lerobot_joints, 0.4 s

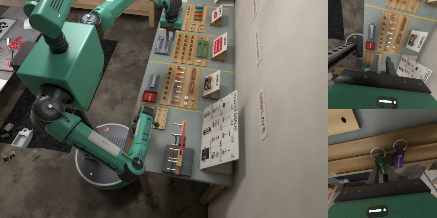R joints 58 17 -107 101 76 -72 -92, 312 5 40, -37 0 -93, 0 -100 0, 26. L joints 88 74 -70 121 99 -106 -41, 456 377 460, -1 0 -100, 100 0 -1, 21. Torso joints 829. Base. Camera 578 -593 1299, -8 51 -85, 99 17 1
{"right_j1.pos": 58.1, "right_j2.pos": 16.7, "right_j3.pos": -107.5, "right_j4.pos": 100.5, "right_j5.pos": 75.6, "right_j6.pos": -72.0, "right_j7.pos": -92.4, "right_grip.pos": 23, "left_j1.pos": 87.6, "left_j2.pos": 73.6, "left_j3.pos": -70.1, "left_j4.pos": 121.0, "left_j5.pos": 98.8, "left_j6.pos": -105.5, "left_j7.pos": -41.5, "left_grip.pos": 19, "t1.pos": 828.5, "forward.pos": 0.0, "left.pos": 0.0, "turn_left.pos": 0.0}

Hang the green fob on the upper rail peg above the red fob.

{"right_j1.pos": 63.1, "right_j2.pos": 18.6, "right_j3.pos": -107.8, "right_j4.pos": 109.6, "right_j5.pos": 66.1, "right_j6.pos": -74.3, "right_j7.pos": -83.2, "right_grip.pos": 0, "left_j1.pos": 87.6, "left_j2.pos": 73.6, "left_j3.pos": -70.1, "left_j4.pos": 121.0, "left_j5.pos": 98.8, "left_j6.pos": -105.5, "left_j7.pos": -41.5, "left_grip.pos": 19, "t1.pos": 828.5, "forward.pos": 0.1, "left.pos": -0.1, "turn_left.pos": 0.0}
